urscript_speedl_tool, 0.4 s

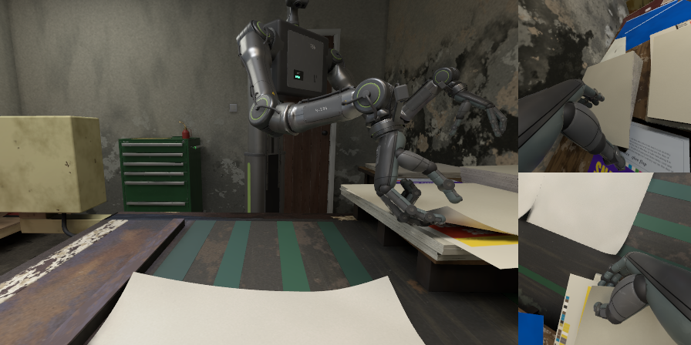R 326 138 466, 72 55 -41, -64 77 -9, 29, tips 18 30 148, 28 77 149, 7 77 149, -12 48 79, -26 47 71. L 805 12 1018, 0 100 0, -68 0 73, 114, tips 18 13 147, 25 -124 148, 5 -124 149, -15 -125 145, -33 -123 122. Camera 306, 0 16 99, 100 0 0

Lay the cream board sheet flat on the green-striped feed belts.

speedl(in_tool([-0.017, -0.018, 0.006, 0.00, 0.00, 0.00]), a=5) # right
rq_move(220) # right
set_thumb([0.001, 0.011, 0.000]) # right
set_index([0.000, -0.016, 0.000]) # right
set_middle([0.000, -0.015, 0.000]) # right
set_ring([0.000, 0.000, 0.000]) # right
set_little([0.000, 0.000, 0.000]) # right
speedl(in_tool([0.000, 0.000, 0.000, 0.00, 0.00, 0.00]), a=5) # left
rq_move(0) # left
set_thumb([0.000, 0.000, 0.000]) # left
set_index([0.000, 0.000, 0.000]) # left
set_middle([0.000, 0.000, 0.000]) # left
set_ring([0.000, 0.000, 0.000]) # left
set_little([0.000, 0.000, 0.000]) # left
